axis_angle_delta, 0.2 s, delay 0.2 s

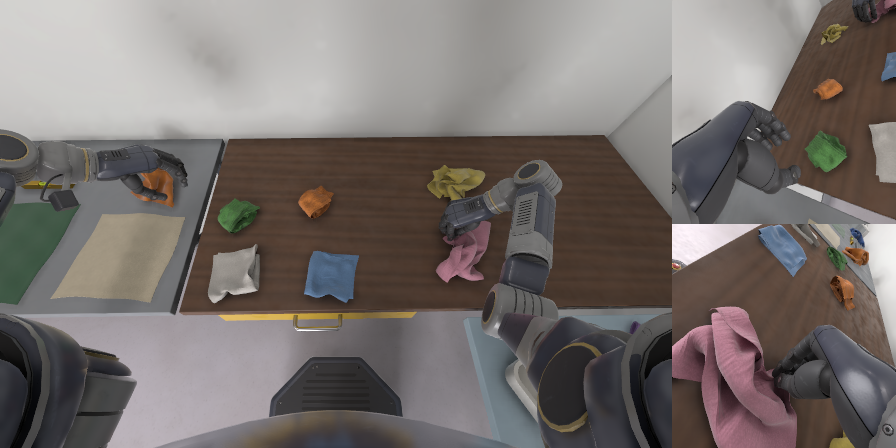R 479 -316 819, 0 -1 -100, 0 100 -1, 0, tips 14 42 125, 21 49 125, 1 50 126, -13 47 122, -27 49 109. L 496 364 1000, 15 -19 -97, -61 76 -24, 36, tips 15 -21 124, 21 -72 125, 4 -72 125, -12 -72 122, -28 -74 109. Base. Head 0 57. Camera 103 1 1470, 54 0 -84, 0 -100 0

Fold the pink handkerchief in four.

right position: 0.0 0.0 1.3; rotation: 0.71 0.08 -0.70 0.1; thumb: 0.7 4.1 -2.4; index: -0.2 -2.2 -1.1; middle: 0.4 -1.3 -0.7; ring: 0.0 0.1 0.0; little: 0.0 0.0 0.0
left position: 0.0 0.0 0.0; rotation: 0.05 -0.99 0.14 0.1; gripper: 3.6; thumb: 0.0 0.0 0.0; index: 0.1 0.1 -0.1; middle: 0.0 0.1 -0.1; ring: 0.0 0.0 0.0; little: 0.0 0.0 0.0
base: 0.0 0.0 0.0
